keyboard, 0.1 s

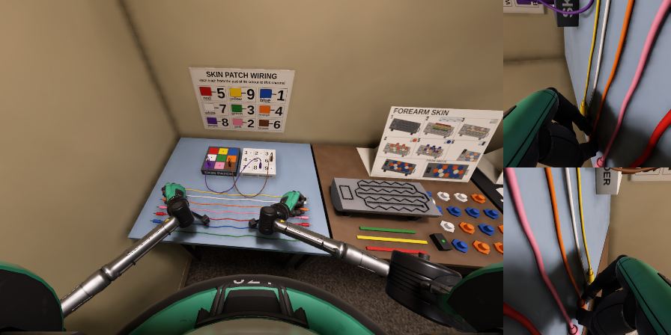R 194 606 296, 77 64 -3, 8 -5 100, 0, tips 14 37 124, 16 58 126, 6 44 68, -9 40 60, -20 39 54. L -339 606 337, -76 64 9, -8 5 -100, 0, tips 14 -37 124, 16 -59 126, 6 -44 69, -10 -40 60, -21 -40 54. Base. Head 0 49. Camera 618, 0 77 64, 100 0 0

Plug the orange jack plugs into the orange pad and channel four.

R> a4 r10 w4 middle 0 0 -2 ring -1 1 -1 little -1 0 -2 L> d4 r10 w3 l1 middle 0 0 -2 ring 0 -1 -2 little 0 -1 -1
